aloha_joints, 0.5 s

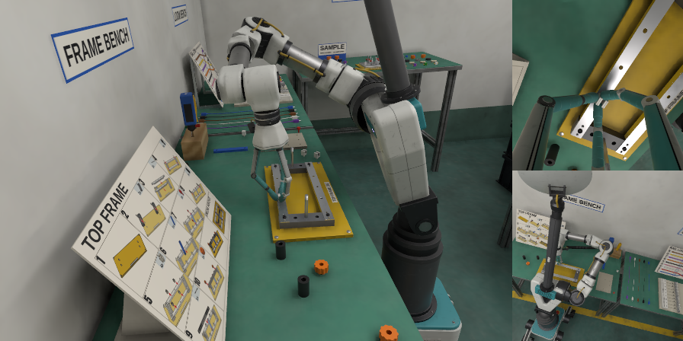R joints 138 14 -101 111 -60 77 83, 388 83 36, -7 0 -100, -99 -12 7, 5, tips 0 -5 199, 9 6 200, -9 6 199. Torso joints 129. Base. Camera 344 847 510, 11 -88 -46, -99 -9 -7
[2.415, 0.250, -1.762, 1.942, -1.042, 1.350, 1.453, 0.03, 0.000, -0.005, 0.199, 0.009, 0.006, 0.200, -0.009, 0.006, 0.199, 0.129, 0.000, 0.000, 0.000]

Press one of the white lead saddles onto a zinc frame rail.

[2.410, 0.250, -1.765, 1.943, -1.047, 1.345, 1.454, 0.00, 0.000, -0.004, 0.199, 0.007, 0.004, 0.199, -0.006, 0.004, 0.198, 0.129, 0.000, 0.000, 0.000]
